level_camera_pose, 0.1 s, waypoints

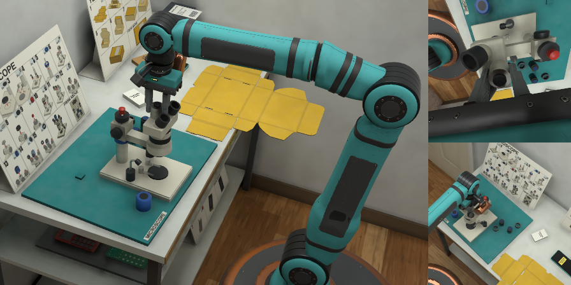R -58 912 1266, 0 100 1, -94 0 34, 33. Camera 1158, 6 62 78, 100 -10 0
R485728567500600501406500534033

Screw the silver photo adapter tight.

R486725566500600501406500533000
